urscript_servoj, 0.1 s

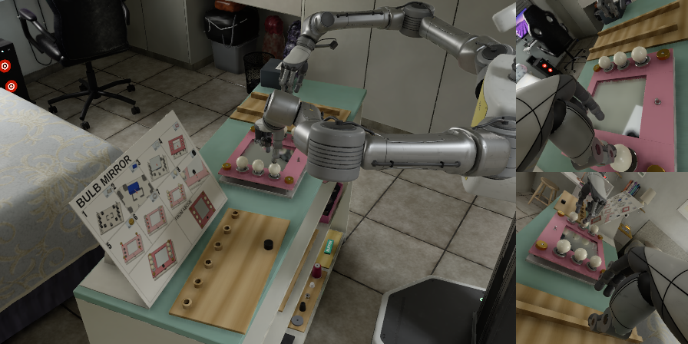R joints 71 68 -62 90 122 -55 -44, 694 -251 948, 6 16 -98, 30 94 18, 36, tips 14 25 134, 26 77 136, 6 76 135, -11 44 71. L joints 90 60 -93 114 75 -39 32, 645 100 923, -1 2 -100, -64 77 2, 26, tips 14 -21 133, 16 -80 135, 7 -47 80, -11 -43 71. Torso joints 632. Base. Camera 243 1255 1740, 29 -76 -59, -93 -36 -1
servoj([1.2386, 1.1784, -1.0797, 1.5721, 2.1282, -0.9647, -0.7734]) # right
rq_move(166) # right
set_thumb([0.014, 0.025, 0.134]) # right
set_index([0.026, 0.077, 0.136]) # right
set_middle([0.006, 0.076, 0.135]) # right
set_ring([-0.011, 0.044, 0.071]) # right
servoj([1.5757, 1.0534, -1.6191, 1.9966, 1.3171, -0.6758, 0.5508]) # left
rq_move(190) # left
set_thumb([0.014, -0.021, 0.133]) # left
set_index([0.016, -0.080, 0.135]) # left
set_middle([0.007, -0.047, 0.080]) # left
set_ring([-0.011, -0.043, 0.071]) # left
set_torso([0.632])
set_base([0.000, 0.000, 0.0000])

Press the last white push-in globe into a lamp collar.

servoj([1.2419, 1.1779, -1.0790, 1.5697, 2.1290, -0.9684, -0.7721]) # right
rq_move(165) # right
set_thumb([0.014, 0.024, 0.134]) # right
set_middle([0.006, 0.077, 0.136]) # right
servoj([1.5562, 1.0658, -1.6148, 2.0083, 1.2885, -0.6560, 0.5686]) # left
rq_move(194) # left
set_thumb([0.014, -0.022, 0.135]) # left
set_index([0.017, -0.080, 0.135]) # left
set_torso([0.631])
